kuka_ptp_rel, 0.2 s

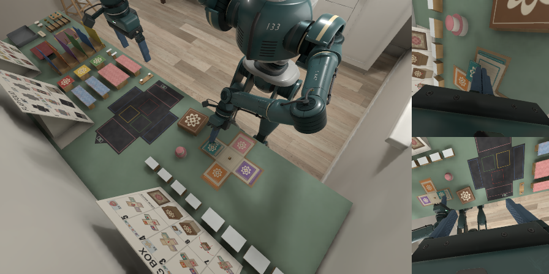R joints 139 29 -124 70 -49 100 -148, 499 -224 1219, 0 0 -100, 0 -100 0, 110. L joints 93 22 -116 116 -136 74 19, 458 53 871, 58 0 -81, -81 -1 -58, 0. Torso joints 383. Base. Camera 753 365 1643, -32 -38 -87, -67 74 -8

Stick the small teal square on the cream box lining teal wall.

L: PTP_REL {A1 -0.31, A2 0.00, A3 0.48, A4 -0.84, A5 3.31, A6 -0.88, A7 -1.93}
L: GRIP(0.0)
